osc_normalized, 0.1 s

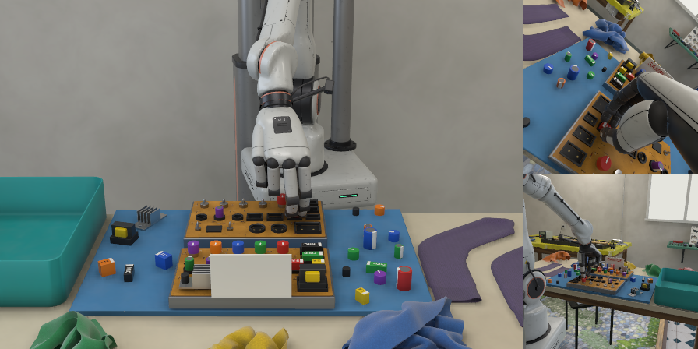R 500 -103 63, -1 3 -100, 99 -10 -1, 7, tips 21 52 176, 33 80 178, 10 79 177, -14 61 80, -31 59 72. Base. Camera 1850 -422 684, -91 17 -37, 19 98 -1

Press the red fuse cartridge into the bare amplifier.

[0.000, 0.000, -0.002, 0.000, 0.000, 0.000, 1.00, 0.000, 0.000, 0.000, 0.000, 0.000, 0.000, -0.005, -0.006, -0.003, 0.000, 0.000, 0.000, 0.000, 0.000, 0.000, 0.000, 0.000, 0.000]
